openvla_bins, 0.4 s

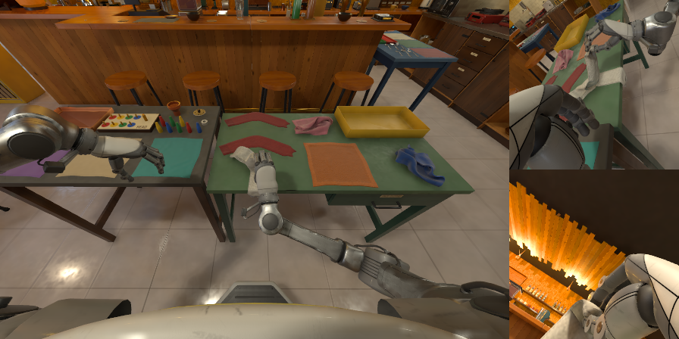R 14 -39 637, -10 -57 82, -3 -82 -57, 0, tips 19 50 131, 24 63 135, 6 61 134, -11 59 131. L -342 14 530, 0 64 77, -87 38 -32, 69, tips 12 -8 134, 25 -94 135, 7 -93 135, -11 -94 131. Base. Head 0 50. Camera 1415, 0 -64 -77

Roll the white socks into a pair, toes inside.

130 153 132 128 132 133 0 128 128 128 128 128 128 128 128 128 128 128 128 128 128 128 128 128 128 170 128 128 128 128 128 128 128 128 128 128 128 128 128 128 128 128 128
